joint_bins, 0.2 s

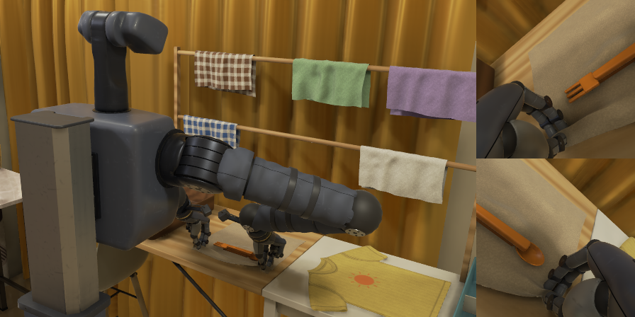R joints 57 65 -100 133 11 -70 93, 400 -230 14, 3 0 -100, 100 -6 3, 0, tips 15 43 122, 23 57 124, 6 56 124, -10 43 56, -22 42 51. L joints 58 21 -97 117 16 -92 95, 411 -4 14, 2 0 -100, -100 6 -2, 0, tips 16 -43 122, 24 -58 125, 6 -57 124, -10 -43 56, -22 -42 51. Torso joints 700. Base. Camera -715 -689 680, 86 43 -28, 46 -89 4

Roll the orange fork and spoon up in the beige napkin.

131 129 130 129 136 127 124 0 128 128 128 128 128 128 128 128 128 128 128 128 128 128 128 130 128 131 128 134 127 126 2 128 128 128 128 128 128 128 128 128 128 128 128 128 128 128 128 128 128 128
